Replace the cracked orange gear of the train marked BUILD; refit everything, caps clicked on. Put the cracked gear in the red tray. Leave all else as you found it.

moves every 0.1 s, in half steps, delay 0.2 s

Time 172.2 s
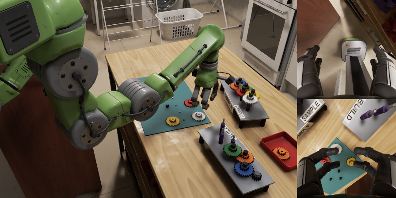C538 R544663453499600499452499412033t518475630i518524631m482524631r482476631e489621406 L409666473500600500590500456126t518574647i518426647m482426647r482574647e365631416

R471550595504488499500
R474550592504488499500
R476548586503488498500
R480538567503490498500
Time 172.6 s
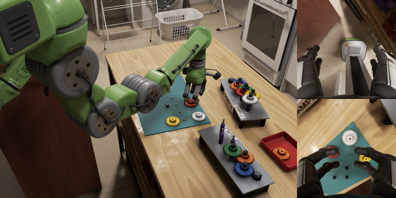C538 R538674474499600499460499408034t518475630i518525631m482525631r482475631e490623417 L409666473500600500590500456126t518574647i518426647m482426647r482574647e365631416

R485526545504494499500
R492512522
R498504504
R500500497502500499500
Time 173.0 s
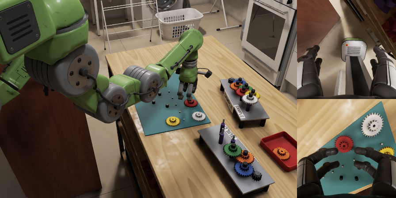C538 R534681487500600499466499406034t518475630i518525631m482525631r482475631e490621424 L409666473500600500590500456126t518574647i518426647m482426647r482574647e365631416

hold
R499500498
R499516498
R499532498
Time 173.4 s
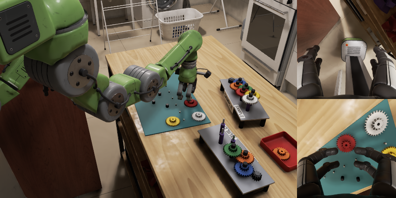C538 R534682487500600500466500406034t518475630i518525631m482525631r482475631e490621424 L409666473500600500590500456126t518574647i518426647m482426647r482574647e365631416

R499540498500498500500
R499536498t500504500i500497500m500497500r500503500
R498526497t500506500i500495500m500495500r500505500
R499510498i500495500m500495500r500505500
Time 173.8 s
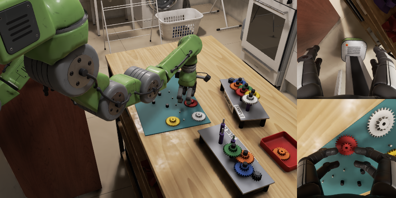C538 R534688487500600499467500406034t518475630i518525631m482525631r482475631e490623424 L409666473500600500590500456126t518574647i518426647m482426647r482574647e365631416

Ri500495500m500495499r500505499
R498502497i500495501m500495500r500505500
Rt500497501i500501501m500495500r500505500
Rt500497500i500501500m500495500r500505500
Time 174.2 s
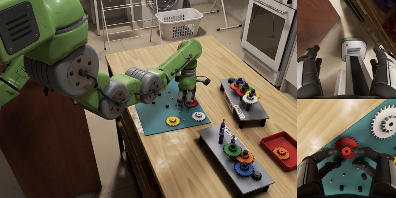C538 R534690487500600500467500406024t518480630i518520630m482520631r482480631e490624424 L409666473500600500590500456126t518574647i518426647m482426647r482574647e365631416

R499502498m500495500r500505500
Rm500495500r500505500
Rm500495500r500505500
Rm500495500r500505500
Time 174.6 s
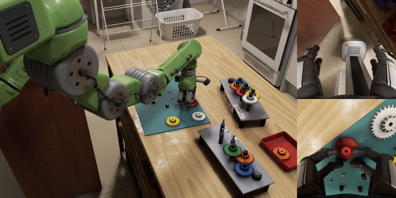C538 R534691487500600500467500406026t518478630i518520630m482514631r482486631e490624424 L409666473500600500590500456126t518574647i518426647m482426647r482574647e365631416

Rm500495500r500505500
Rm500495500r500505500
Rt500502501m500499500r500501500
Rt500505499i500496499m500496497r500504497
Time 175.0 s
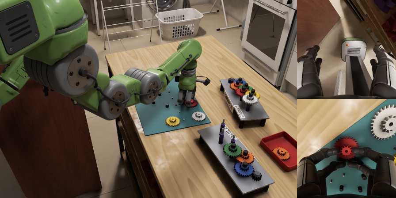C538 R534691487500600500467500406026t518478630i518520630m482508631r482492631e490624424 L409666473500600500590500456126t518574647i518426647m482426647r482574647e365631416

Rt500508498i500491497m500492494r500508494
Rt500509496i500488494m500489492r500511492
Rt500507497i500489495m500490494r500510494
Rt500509497i500487495m500489494r500511494
R499496498
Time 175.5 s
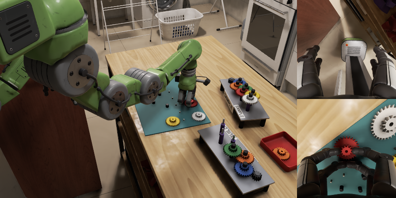C538 R534691487500600500467500406021t518482629i518519629m482506629r482494629e490624424 L409666473500600500590500456126t518574647i518426647m482426647r482574647e365631416

R498480497
R499460496
R503444490500502500500
R507440479500508500500
R514444463500520500500
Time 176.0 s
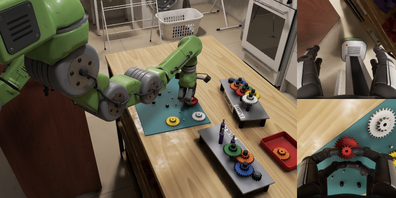C538 R535684486500600500467500406020t518483630i518519630m482506630r482494630e490623423 L409666473500600500590500456126t518574647i518426647m482426647r482574647e365631416

R523452448500532500500
R528458439498538501500
R529460436498540501500
R529462436498540501500
